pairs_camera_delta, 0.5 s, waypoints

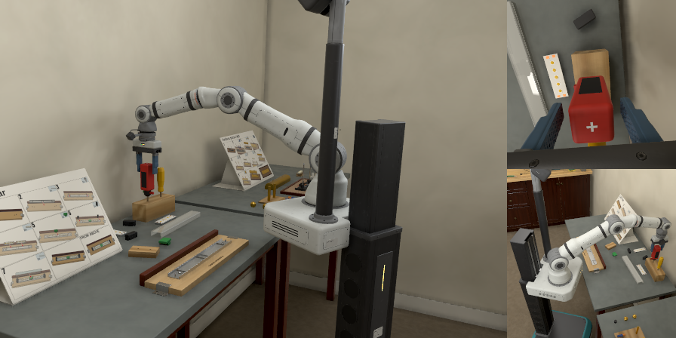R -426 3 1860, -3 98 19, -89 -12 44, 66. Base. Camera 587, 3 -98 -20

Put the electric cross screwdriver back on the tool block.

position x=+18 y=-16 z=-10 rotation rx=+0.8 ry=-23.8 rz=-4.7 grip=-14 | base forward=+0 left=+0 turn_left=+0.0
